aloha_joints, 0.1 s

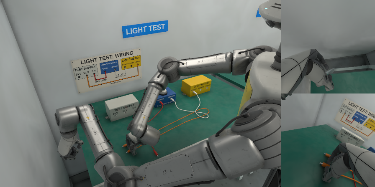R joints 82 9 -103 81 -136 83 -42, 579 65 2, 16 7 -99, 85 -52 10, 0, tips 18 38 121, 19 59 123, 7 47 73, -11 43 65. L joints 48 29 -27 76 40 -103 109, 745 257 109, -1 -54 -84, -19 -83 53, 9, tips 17 -33 122, 18 -69 124, 7 -47 80, -11 -43 71. Torso joints 767. Base. Camera 173 632 777, 43 -74 -52, -88 -48 -4
[0.836, 0.502, -0.469, 1.320, 0.691, -1.800, 1.905, 0.08, 0.017, -0.033, 0.122, 0.018, -0.069, 0.124, 0.007, -0.047, 0.080, -0.011, -0.043, 0.071, 1.439, 0.165, -1.791, 1.415, -2.372, 1.441, -0.734, 0.00, 0.018, 0.038, 0.121, 0.019, 0.059, 0.123, 0.007, 0.047, 0.073, -0.011, 0.043, 0.065, 0.767, 0.000, 0.000, 0.000]

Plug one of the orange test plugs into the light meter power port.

[0.838, 0.502, -0.470, 1.317, 0.692, -1.799, 1.904, 0.09, 0.017, -0.033, 0.123, 0.018, -0.069, 0.124, 0.007, -0.047, 0.080, -0.011, -0.043, 0.071, 1.437, 0.163, -1.794, 1.410, -2.375, 1.440, -0.734, 0.00, 0.020, 0.061, 0.112, 0.024, 0.039, 0.110, 0.007, 0.047, 0.070, -0.011, 0.045, 0.062, 0.767, 0.000, 0.000, 0.000]
